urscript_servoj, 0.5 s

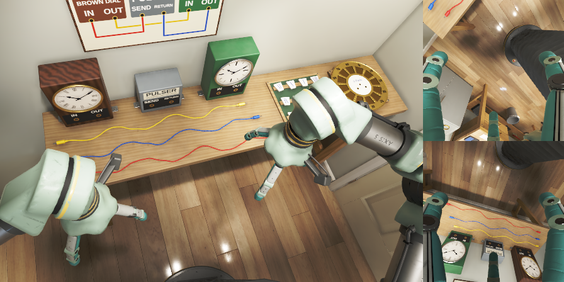R joints 125 23 -89 89 -105 131 113, 444 -85 410, 0 0 -100, 0 100 0, 142, tips 0 -82 147, 71 41 147, -71 41 147. L joints 128 56 -87 114 -113 145 -82, 353 284 386, 0 0 -100, 0 -100 0, 142, tips 0 82 147, 71 -41 147, -71 -41 147. Torso joints 402. Base. Camera 234 160 995, 41 -17 -89, -10 -98 14
servoj([2.1755, 0.3932, -1.5522, 1.5494, -1.8396, 2.2880, 1.9709]) # right
rq_move(0) # right
set_thumb([0.000, -0.082, 0.147]) # right
set_index([0.071, 0.041, 0.147]) # right
set_middle([-0.071, 0.041, 0.147]) # right
servoj([2.2274, 0.9787, -1.5141, 1.9922, -1.9645, 2.5253, -1.4322]) # left
rq_move(0) # left
set_thumb([0.000, 0.082, 0.147]) # left
set_index([0.071, -0.041, 0.147]) # left
set_middle([-0.071, -0.041, 0.147]) # left
set_torso([0.402])
set_base([0.000, 0.000, 0.0000])

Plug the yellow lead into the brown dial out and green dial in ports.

servoj([2.1752, 0.3932, -1.5527, 1.5505, -1.8394, 2.2884, 1.9713]) # right
rq_move(10) # right
set_thumb([0.000, -0.077, 0.147]) # right
set_index([0.065, 0.038, 0.147]) # right
set_middle([-0.065, 0.038, 0.147]) # right
servoj([2.1924, 0.9781, -1.4674, 1.9903, -2.0031, 2.5687, -0.9578]) # left
rq_move(11) # left
set_thumb([0.000, 0.075, 0.147]) # left
set_index([0.065, -0.038, 0.147]) # left
set_middle([-0.065, -0.038, 0.147]) # left
